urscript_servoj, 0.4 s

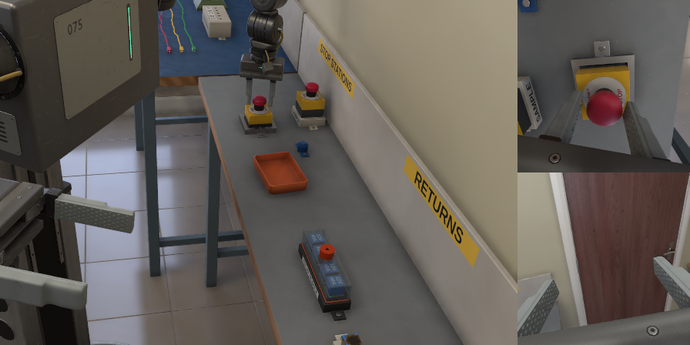R joints -5 62 57 137 -61 -9 -88, 460 -459 1359, 96 26 -7, 27 -95 17, 110. L joints 74 109 -110 115 -56 -9 -159, 167 617 940, 0 0 -100, -95 -32 0, 47. Torso joints 856. Camera 729 -783 1724, -30 77 -56, 91 40 6
servoj([-0.0900, 1.0879, 0.9926, 2.3958, -1.0703, -0.1600, -1.5314]) # right
rq_move(0) # right
servoj([1.2987, 1.9043, -1.9190, 2.0093, -0.9785, -0.1628, -2.7769]) # left
rq_move(145) # left
set_torso([0.856])

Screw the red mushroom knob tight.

servoj([-0.0879, 1.0974, 0.9933, 2.3947, -1.0707, -0.1592, -1.5232]) # right
servoj([1.3328, 1.9149, -1.9225, 2.0130, -1.0093, -0.1632, -1.8684]) # left
set_torso([0.853])
